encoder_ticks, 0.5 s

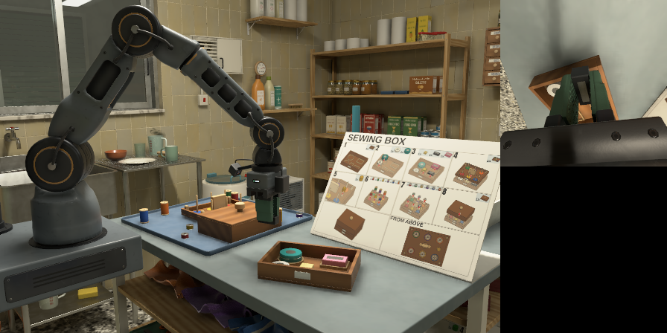R joints 34 27 108 0 45 -142, 424 -245 105, 0 0 -100, 95 30 0, 17. Torso joints 540. Base. Camera -229 -947 381, 64 75 -17, 76 -65 -2
2435,2359,3274,2049,2559,436,17,540,0,0,2048

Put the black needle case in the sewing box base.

2563,2511,3025,2043,2655,240,14,540,0,0,2048
